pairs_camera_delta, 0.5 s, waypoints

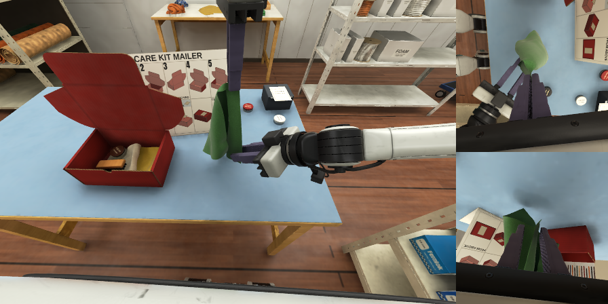R 33 4 486, -59 5 81, -63 60 -50, 29. L 13 -147 354, 0 64 77, -17 -76 63, 3. Base. Head 3 50. Camera 492, 0 -64 -77

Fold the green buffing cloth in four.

R: position x=+0 y=+0 z=+0 grip=-15 | L: position x=+0 y=+0 z=+0 rotation rx=+0.0 ry=-0.1 rz=+0.0 grip=-3 | base forward=+0 left=+0 turn_left=+0.0 | head pan=+0.1 tilt=+0.0
